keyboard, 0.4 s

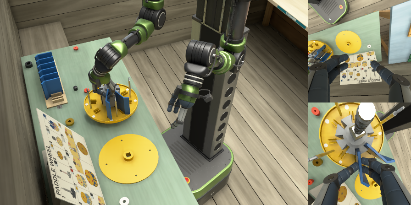R -219 1052 1088, 15 98 10, 99 -15 -2, 1, tips 0 -8 144, 12 10 146, -12 10 146. L 61 838 759, -35 94 0, 0 0 -100, 52, tips 0 35 145, 12 -34 146, -12 -34 147. Base. Camera 1230, 0 71 70, 100 1 0

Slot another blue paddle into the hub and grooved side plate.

R> f9 w1 x1
